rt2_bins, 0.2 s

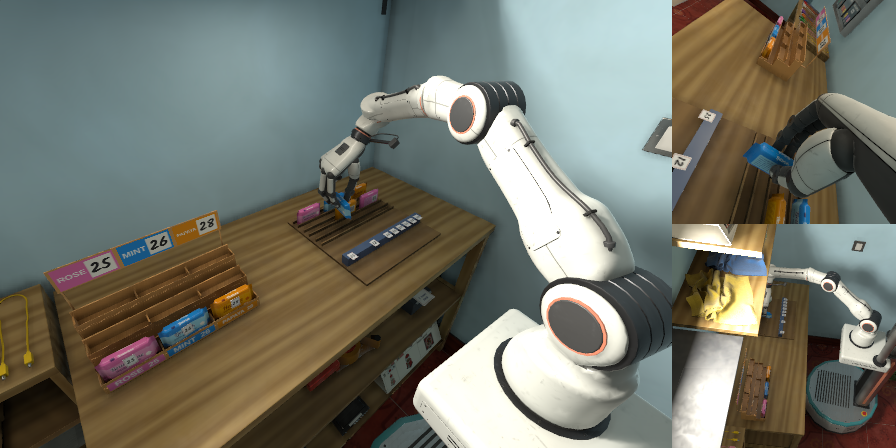R 745 -61 967, 2 -7 -100, 10 99 -6, 18, tips 21 46 176, 34 85 178, 9 86 178, -14 61 80, -31 60 72. Base. Camera 56 459 1493, 65 -48 -59, -57 -82 4

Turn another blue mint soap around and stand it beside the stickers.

0 114 119 126 119 133 202 250 128 128 128 128 128 128 128 128 128 128 128 128 128 128 128 128 128 128
